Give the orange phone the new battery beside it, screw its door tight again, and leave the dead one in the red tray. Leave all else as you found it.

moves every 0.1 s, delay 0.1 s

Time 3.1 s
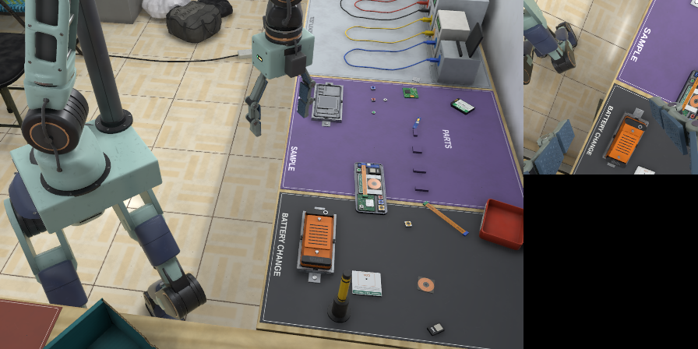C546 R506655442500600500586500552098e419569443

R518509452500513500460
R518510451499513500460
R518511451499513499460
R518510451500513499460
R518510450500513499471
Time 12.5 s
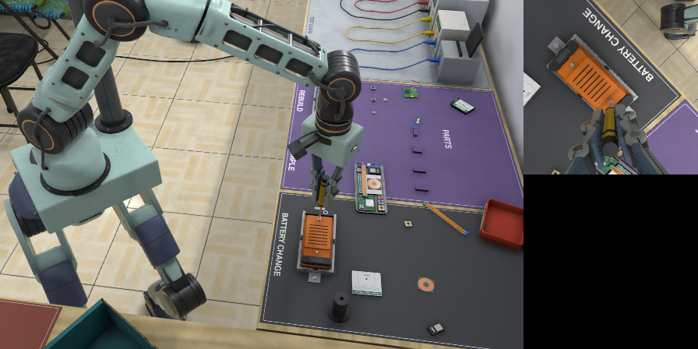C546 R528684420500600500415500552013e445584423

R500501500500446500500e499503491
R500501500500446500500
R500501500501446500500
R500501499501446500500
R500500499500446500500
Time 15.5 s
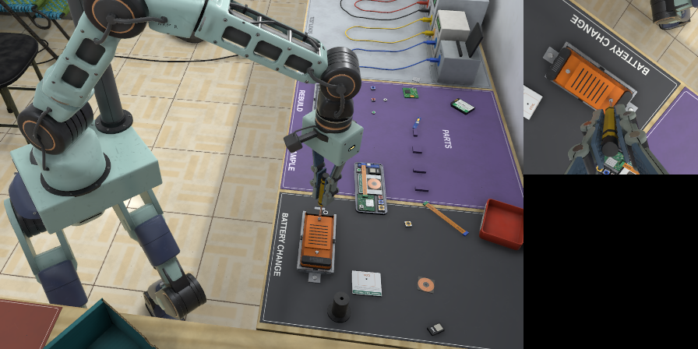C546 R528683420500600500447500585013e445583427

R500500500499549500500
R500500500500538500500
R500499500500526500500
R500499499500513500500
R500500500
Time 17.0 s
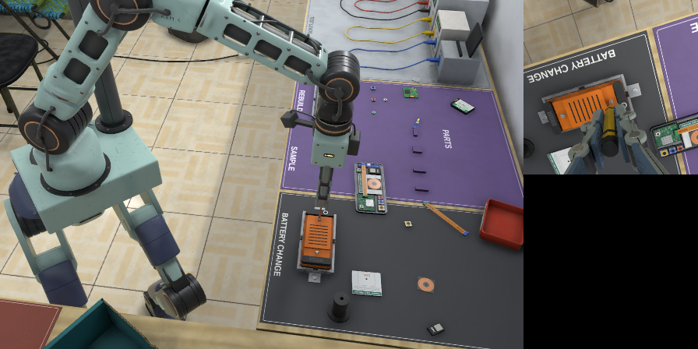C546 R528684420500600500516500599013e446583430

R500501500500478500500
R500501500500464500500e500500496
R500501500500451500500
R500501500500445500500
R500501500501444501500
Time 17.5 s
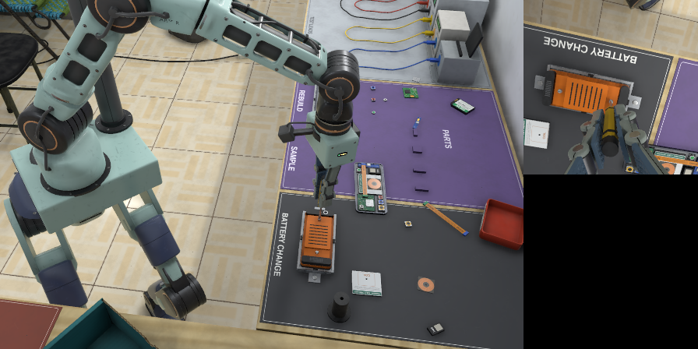C546 R528684420500600500456500590013e446583428

R500501500501445501500
R500501501500445500500
R500501501500445500500
R500501501501444500500
R500501500501445501500
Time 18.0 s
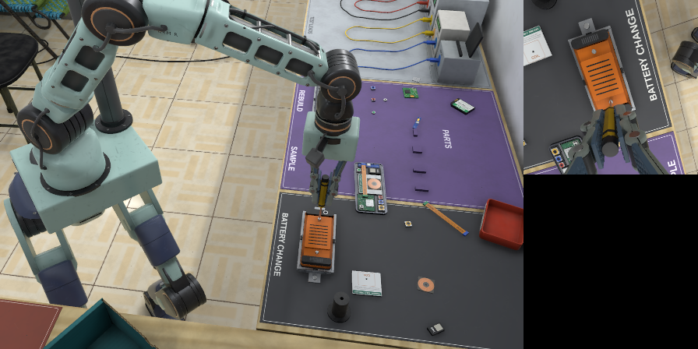C546 R528684420500600499400500497013e445584420

R500501500501445500500
R500501500501444500500
R499500500501444500500
R499500500501445500500
R499500500501447501500
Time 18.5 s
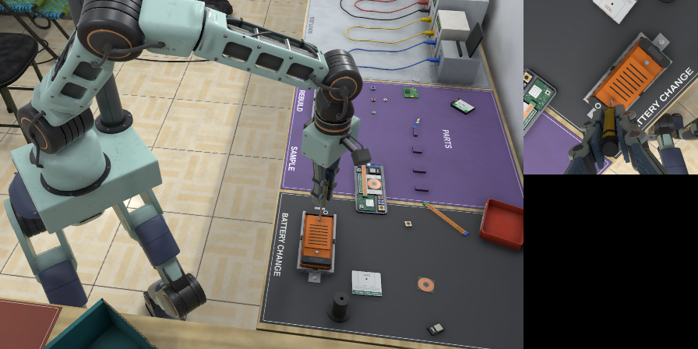C546 R527684420500600500451500413013e444587412

R500500500500458501500
R500500500500471500500
R500500500500485500500
R500500500500495500500
hold
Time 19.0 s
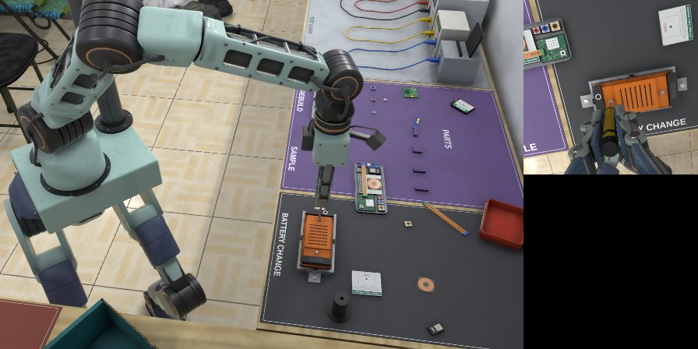C546 R527684420500600500496500400013e444588409

hold
R500497499500505500500
R500495500500511500500
R500496500500526500500
R501499501500542500500
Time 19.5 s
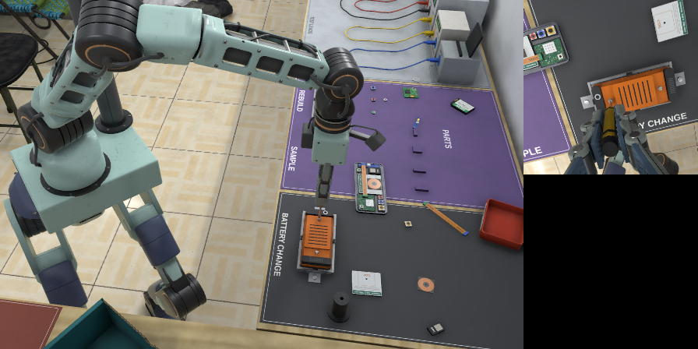C546 R527682420500600500477500403013e444587410

R501500501500550500500
R500500500499554500500
R500500500499555500500
R500500500499554499500
R501500500499555499500
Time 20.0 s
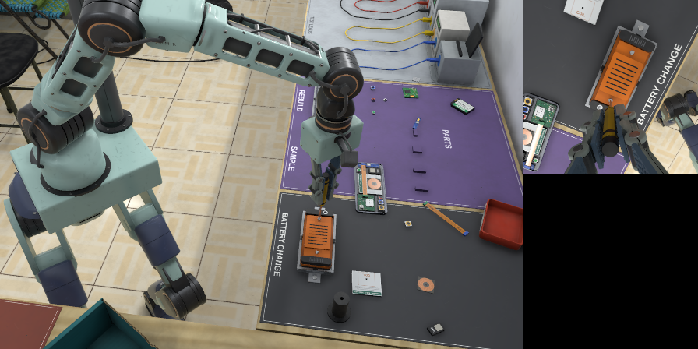C546 R528683420500600500410500457013e444585416

R500499500499555500500
R501500500500555500500
R500500500500555500500
R500500499500555500500
R500500499499554500500
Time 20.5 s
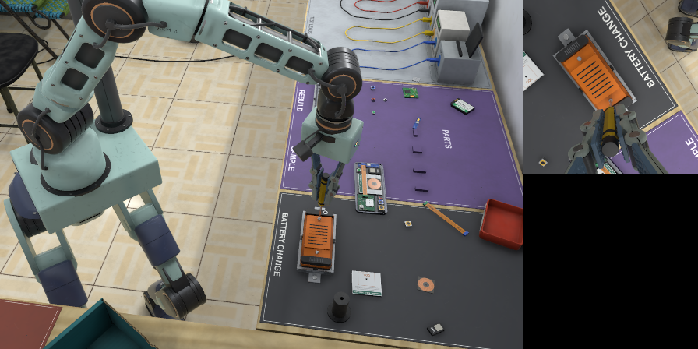C546 R528683420500600500423500563013e445583424

R500500500499555500500
R500500500499556500500
R500500500500555500500
R500500499500555499500e501498514
R500500499499555499500
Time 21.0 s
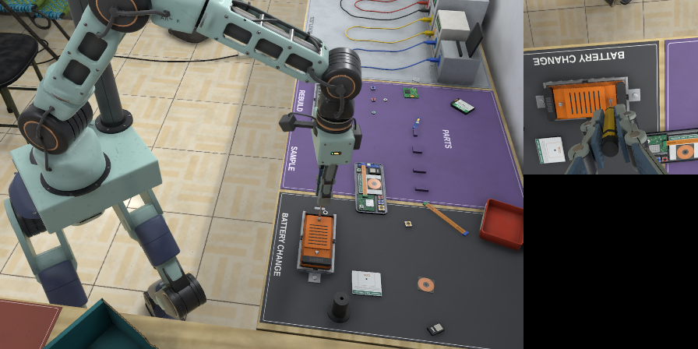C546 R528683420500600500504500600013e446583429

R499499500499556500500
R499499500500555500500
R500500500500555500500
R500500500500555500500
R500500500499555500500
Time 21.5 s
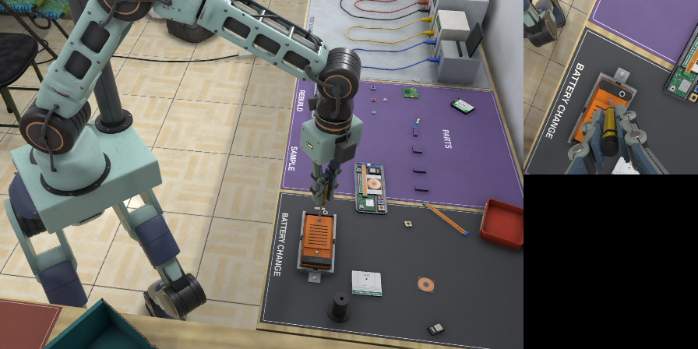C546 R528683420500600500592500539013e447582436

R499500500499555500500
R499500500499554500500
R500500500500555500500
R500500501500555499500
R500500501499556500500
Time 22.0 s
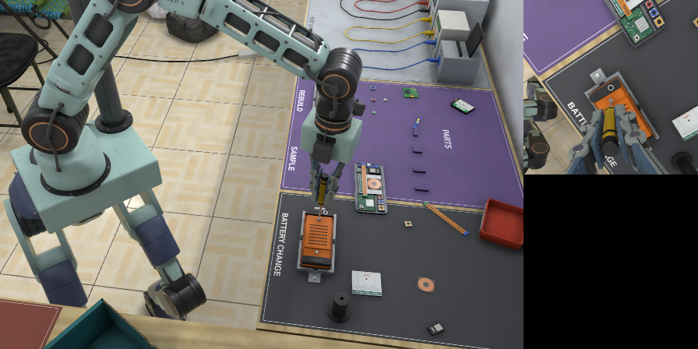C546 R527683420500600500586500449013e448583441

R500500500499555500500
R500500500499555500500
R500500500500553500500
R500500501500542500500
R500500500499529500500
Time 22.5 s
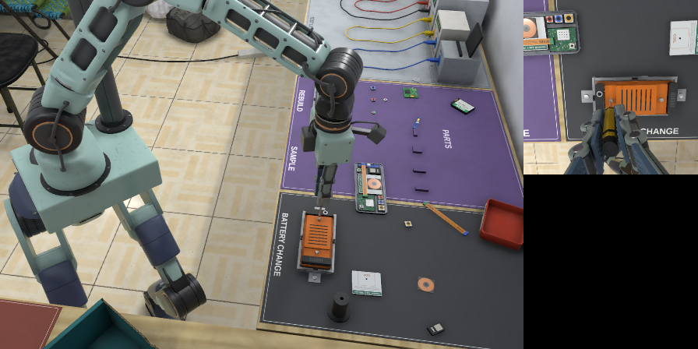C546 R527683420500600500504500400013e449584447

R500500500499514500500
hold
R500500500
R500500500500500500500
hold
R500501500
R499503501
R499504501
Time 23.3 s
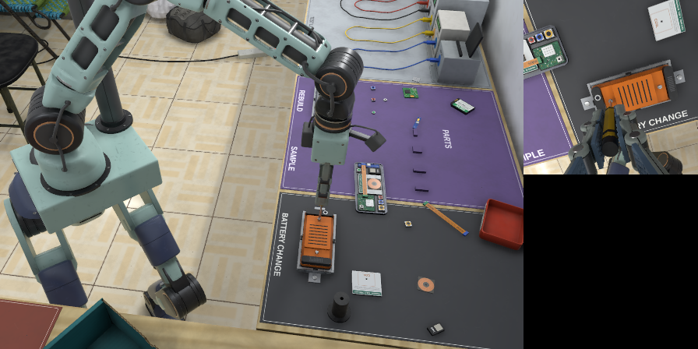C546 R527683420500600500485500401013e450584449

R500503500
R500502500
hold
hold
R500501500500491500500
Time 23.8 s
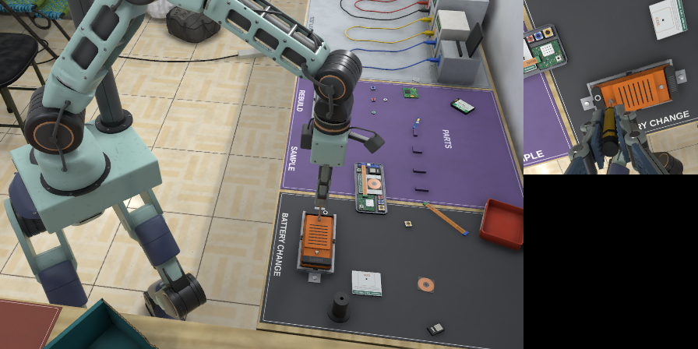C546 R527684420500600499485499401013e450585449

R500501500501479500500
R500501500501465500500
R500501499501454500500
R500501500500447500500
R501501500501445500500
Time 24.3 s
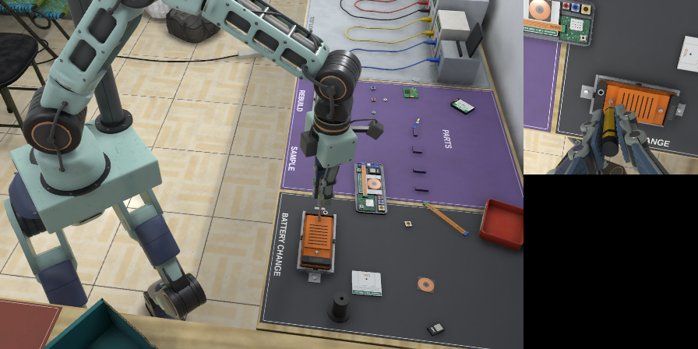C546 R527684420500600500542500409013e449584446

R501501499501445500500
R500501499501445500500
R500501499500446500500
R500501499500446500500e500500492
R501501499500446501500
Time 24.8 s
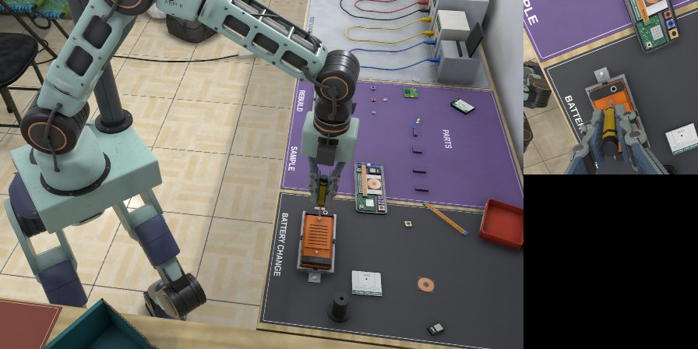C546 R527684420500600500599499488013e447583439

R501501499500446501500
R501501500501446500500
R500501500501446500500
R501501500501445500500
R501501500501445500500
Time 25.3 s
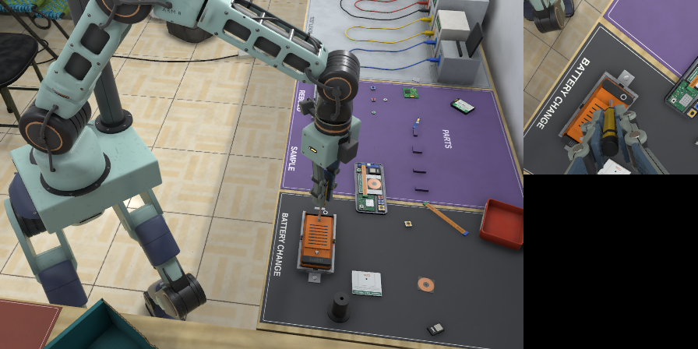C546 R528684420500600500555500584013e447583433

R501501500501445500500
R500501500500446500500
R500501501500446500500
R500501500501445500500
R500501500501446501500
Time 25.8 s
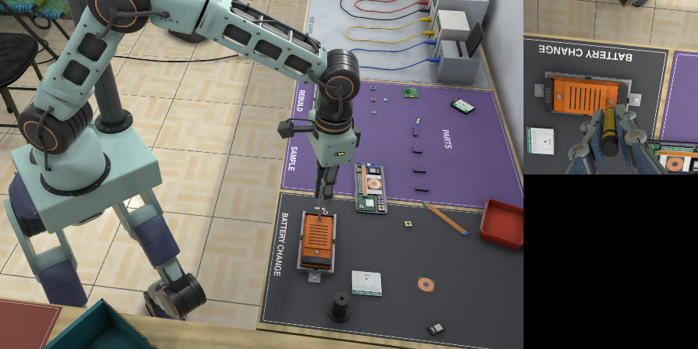C546 R528684420500600500458500591013e446583427

R500501500501446501500
R500501500501447500500
R500501500501446500500
R500501500501445500500
R500501500501446500500
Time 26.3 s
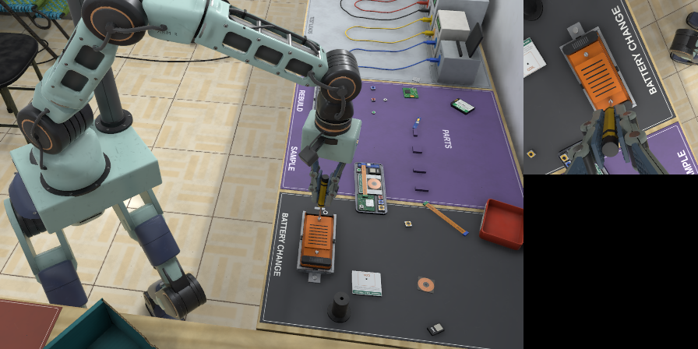C546 R528684420500600500403500523013e445584422

R500501500501446500500
R500501500500446500500
R500501500500445500500
R499500500501446500500
R500500500501446500500
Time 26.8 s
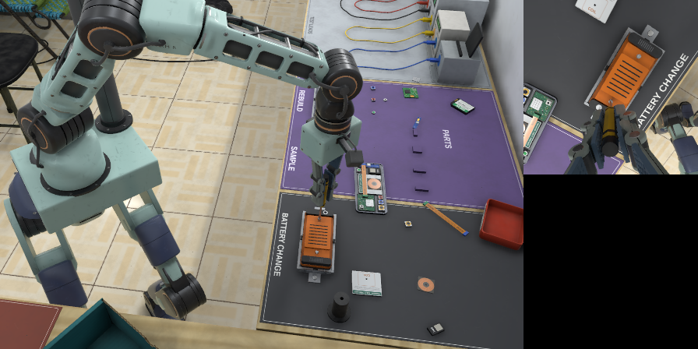C546 R527684420500600500437500422013e444586413

R500500500501449500500
R500500500500460500500
R500500499500472500500e500502496
R500500499500485500500
hold
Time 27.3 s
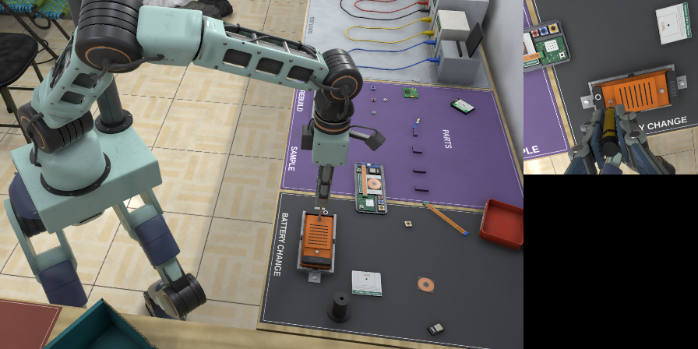C546 R527684420500600500495500400013e444588409

hold
R500497500500505500500
R500495500500511500500
R500496500500526500500
R500499501499542500500
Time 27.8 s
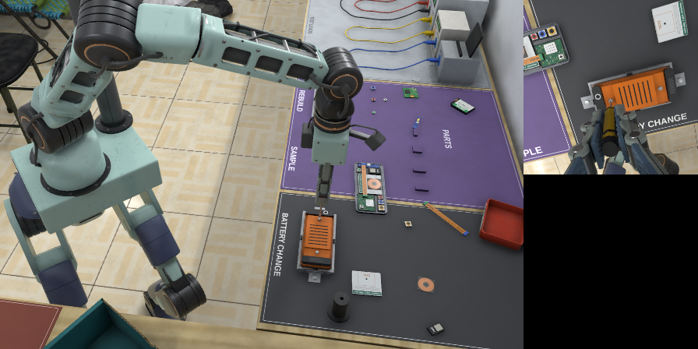C546 R527682420500600500485500401013e443588409

R500500501499551500500
R500500501500554500500
R500500500500554500500
R501500499499555500500
R501500500499555500500
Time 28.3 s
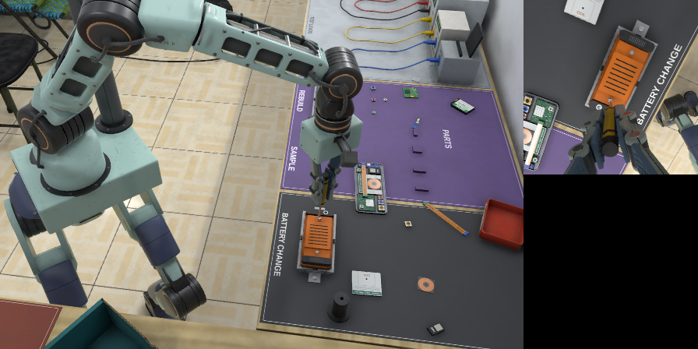C546 R527682420500600500406500466013e444585418

R501500500499555500500
R500500500500556499500
R500500500500555499500
R500499500500556500500
R501500500499555500500
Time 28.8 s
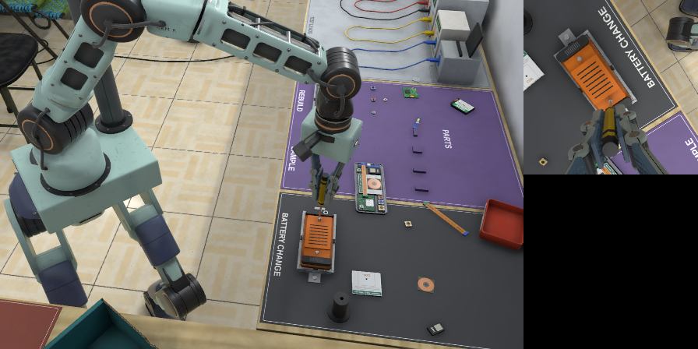C546 R528682420500600500416500555013e445583423

R500500500499555500500
R499500499500555500500
R500500499500555500500
R500500500500554500500
R500500500499555500500
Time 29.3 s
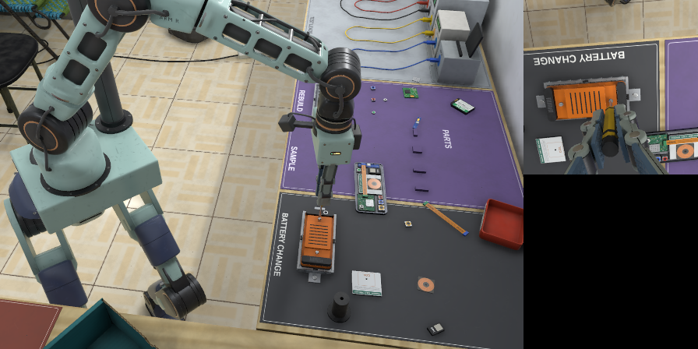C546 R528682420500600500514500599013e446583430

R499500500499555500500
R500500500500556500500
R500499500500556500500
R499499499499555500500
R499500500499555500500
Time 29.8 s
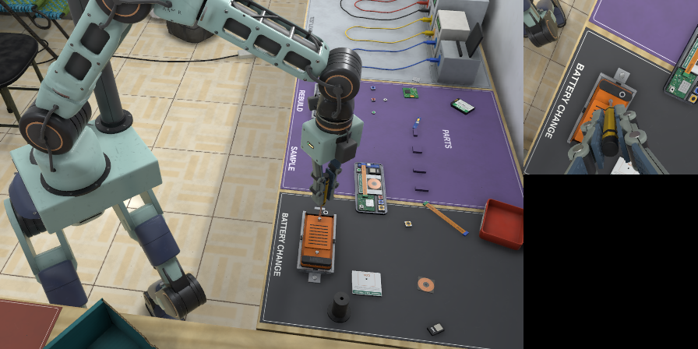C546 R528682420500600500592500539013e447582436

R500500500499555499500
R500500500499556500500
R499500500500555500500
R500500500500555500500
R500500500499555500500e503502515
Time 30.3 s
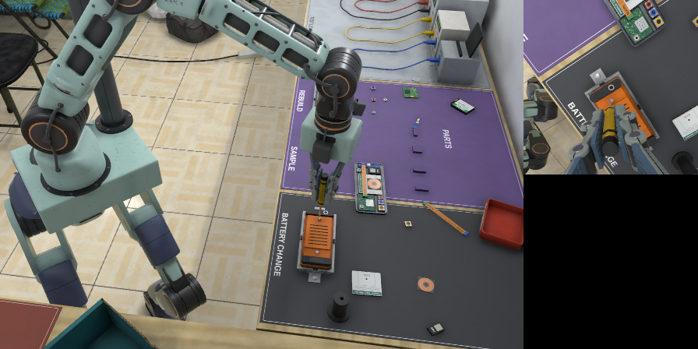C546 R527682420500600500586500449013e447583440

R500500501499555500500
R500500501499555500500
R500500500499553500500
R500500500499542500500
R500500500500528500500
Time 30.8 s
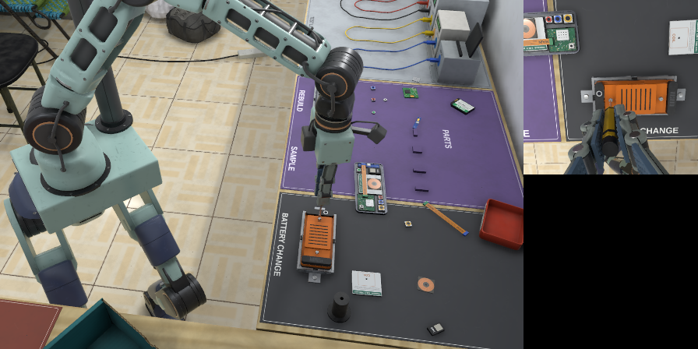C546 R527682420500600500499500400013e449584448

R500500500500515500500
R500500500
hold
hold
R500502500
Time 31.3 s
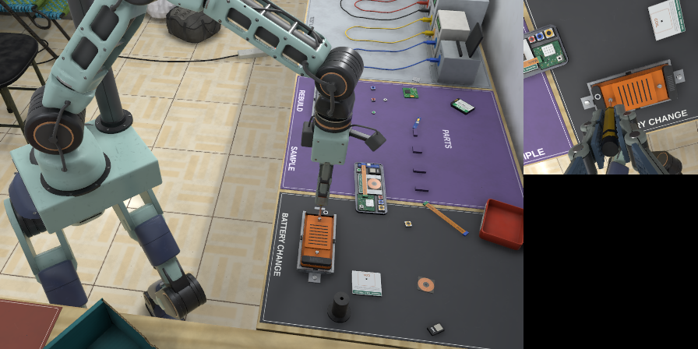C546 R527683420500600500486500401013e449584449

R500503500
R500504500
R500503500
R500502500
hold
hold
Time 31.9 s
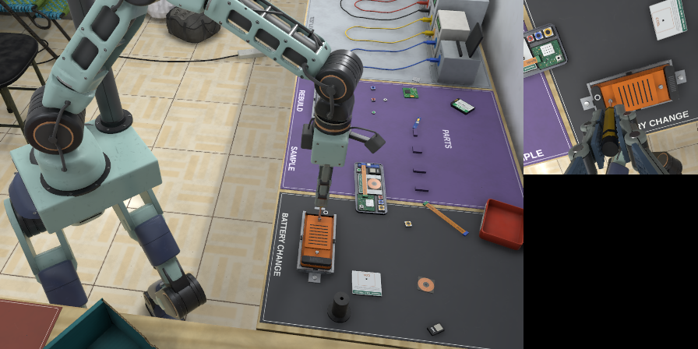C546 R527684420500600500486500401013e450585449

R500501500500491500500
R500501500500479500500
R500501500501465500500
R500501500501453500500
R500501500501447500500
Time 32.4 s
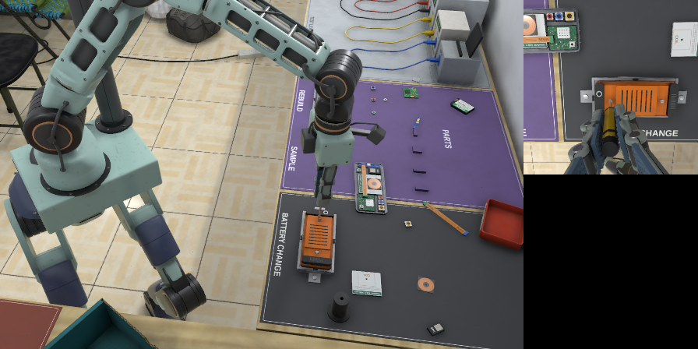C546 R527684420500600500534500406013e449584446

R500501500501447500500
R500501500501445500500
R500501500501445500500
R500501500501447501500
R501501500501446501500
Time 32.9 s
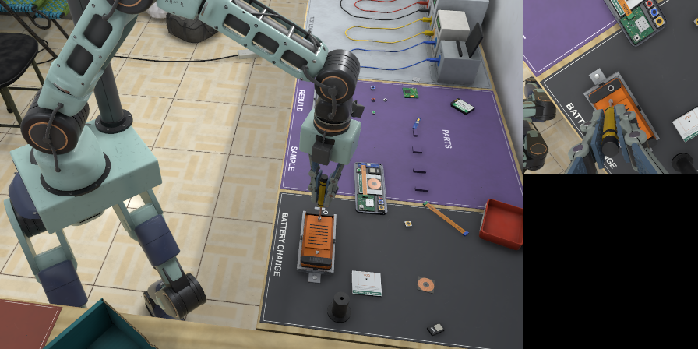C546 R527684420500600500598500478013e447583439

R501501500501446500500
R500501500501445500500
R500501500501446500500
R501501500500446500500
R501501500500446500500
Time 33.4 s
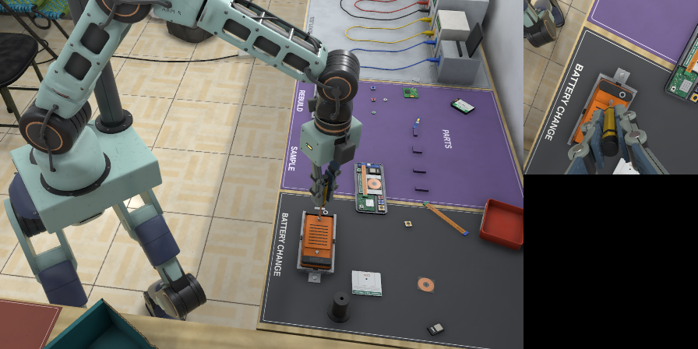C546 R528684420500600500577500564013e447582434

R501501500501447501500
R501501500501445501500
R500501500501445500500
R500501500501446500500
R500501500501447500500e499501492
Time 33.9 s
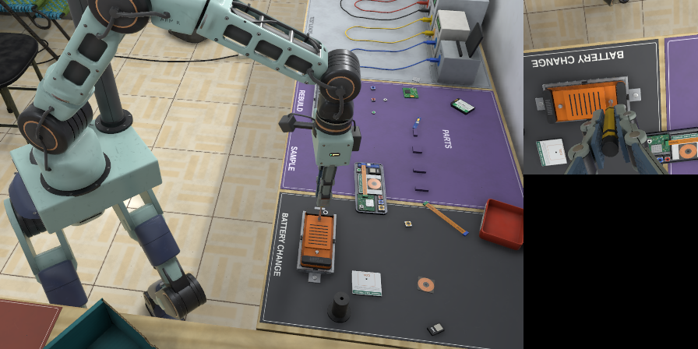C546 R528684420500600500486500599013e446583428

R500501500501446500500
R500501501500446500500
R500501501500446500500
R500501500501446500500
R500501500501446501500
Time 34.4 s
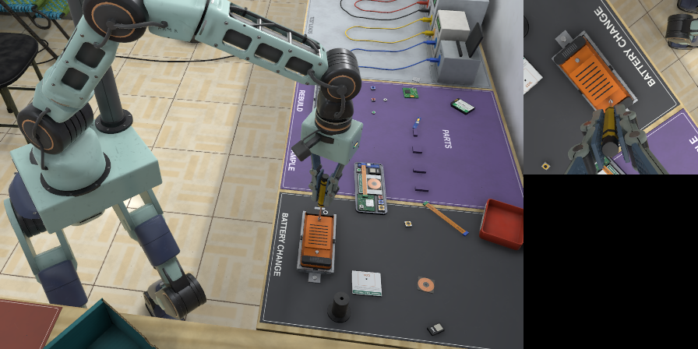C546 R528683420500600499409500541013e445584423

R500501500501446501500
R499501500501446500500
R499501500501447500500
R499501500501446500500
R500500500500445501500
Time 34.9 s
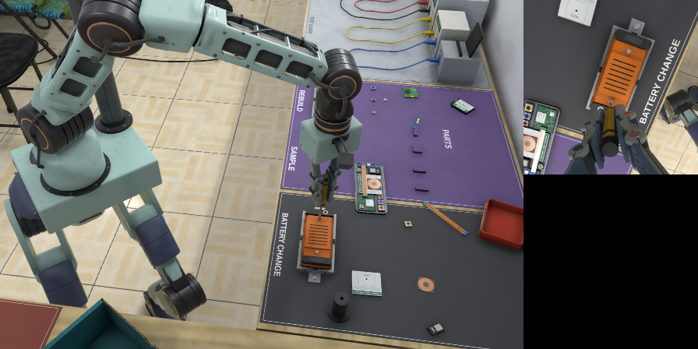C546 R527683420500600500417500445013e444585416

R500500500501447500500
R500500499501448500500
R500500499501459500500
R500500500500472500500
R500500500500486500500
